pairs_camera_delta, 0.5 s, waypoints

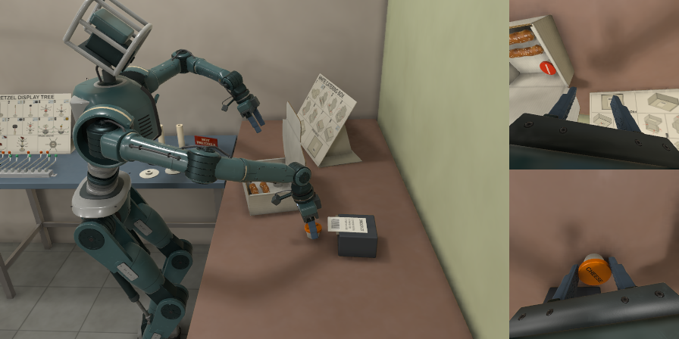R 180 189 1443, 25 84 48, -14 -46 88, 53. L 21 -173 1821, 50 81 31, 21 -46 86, 63. Base. Camera 872, -4 -88 -47

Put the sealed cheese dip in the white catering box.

R: position x=-4 y=-12 z=-4 grip=-7 | L: position x=+0 y=+0 z=+0 | base forward=+0 left=+0 turn_left=+0.0
